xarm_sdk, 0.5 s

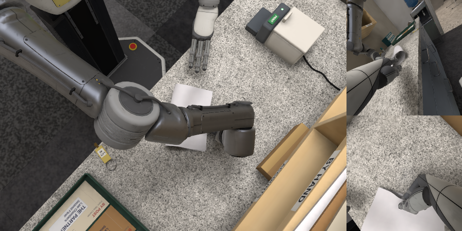R 552 -3 18, -87 -3 -49, 46 27 -85, 0, tips 17 44 135, 19 56 136, 7 48 67, -11 47 60. L 379 183 21, 16 -7 -98, -47 87 -14, 39, tips 30 -105 101, 29 -155 105, 5 -166 110, -19 -156 106. Camera 623 -233 953, -15 17 -97, 75 66 -1
right.set_servo_cartesian([551.7, -2.8, 18.1, -120.0, -12.7, 99.1])
right.set_gripper_position(0)
right.move_thumb(17.4, 44.2, 134.8)
right.move_index(19.2, 56.1, 135.9)
right.move_middle(7.0, 48.3, 66.9)
right.move_ring(-10.8, 47.0, 60.1)
left.set_servo_cartesian([379.5, 182.9, 21.5, -171.9, 6.3, -150.5])
left.set_gripper_position(323)
left.move_thumb(30.5, -104.8, 100.7)
left.move_index(28.5, -155.0, 104.7)
left.move_middle(4.8, -165.8, 110.1)
left.move_ring(-18.6, -156.2, 105.7)

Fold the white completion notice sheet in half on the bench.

right.set_servo_cartesian([551.3, -2.6, 17.6, -119.7, -12.7, 99.1])
right.move_thumb(18.6, 57.3, 130.7)
right.move_index(20.1, 42.1, 130.6)
right.move_middle(7.0, 47.9, 68.2)
right.move_ring(-10.8, 46.3, 60.5)
left.set_servo_cartesian([379.9, 171.8, 35.6, -172.6, 7.6, -149.1])
left.set_gripper_position(319)
left.move_thumb(30.7, -104.7, 100.7)
left.move_index(28.6, -154.8, 105.0)
left.move_ring(-18.6, -156.3, 105.6)
